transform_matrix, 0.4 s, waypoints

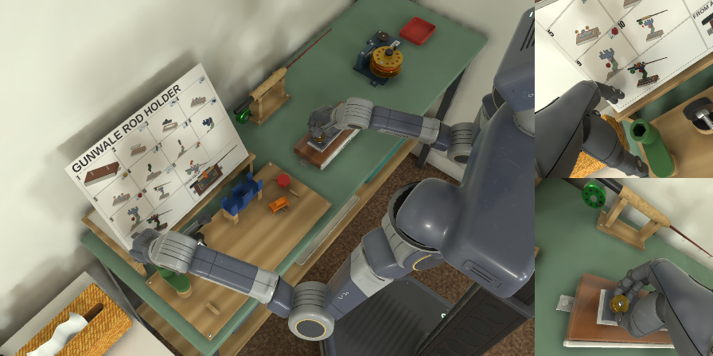R 505 -135 52, 0 0 -100, 95 -32 0, 16, tips 9 30 123, 26 62 125, 5 61 124, -10 41 56, -22 41 51. L 549 450 129, 0 -1 -100, -100 -1 0, 96, tips 16 12 123, 24 -106 124, 7 -106 125, -10 -40 66, -22 -39 60. Base. Camera 21 683 1252, 35 -42 -83, -77 -64 0
right matrix: 0.318 0.948 0.002 0.505 0.948 -0.318 0.000 -0.135 0.001 0.002 -1.000 0.052; gripper: 0.016; thumb: 0.009 0.030 0.123; index: 0.026 0.062 0.125; middle: 0.005 0.061 0.124; ring: -0.010 0.041 0.056; little: -0.022 0.041 0.051
left matrix: 0.006 -1.000 0.003 0.549 -1.000 -0.006 -0.005 0.450 0.005 -0.003 -1.000 0.129; gripper: 0.096; thumb: 0.016 0.012 0.123; index: 0.024 -0.106 0.124; middle: 0.007 -0.106 0.125; ring: -0.010 -0.040 0.066; little: -0.022 -0.039 0.060
base: 0.000 0.000 0.000

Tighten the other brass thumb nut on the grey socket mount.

right matrix: 0.532 0.847 0.002 0.506 0.847 -0.532 -0.001 -0.135 0.000 0.003 -1.000 0.053; gripper: 0.002; thumb: 0.024 0.062 0.109; index: 0.021 0.045 0.118; middle: 0.005 0.046 0.117; ring: -0.010 0.043 0.056; little: -0.021 0.041 0.052
left matrix: 0.006 -1.000 0.003 0.549 -1.000 -0.006 -0.004 0.450 0.004 -0.003 -1.000 0.129; index: 0.024 -0.106 0.125; middle: 0.007 -0.107 0.125; ring: -0.010 -0.041 0.065; little: -0.021 -0.039 0.059
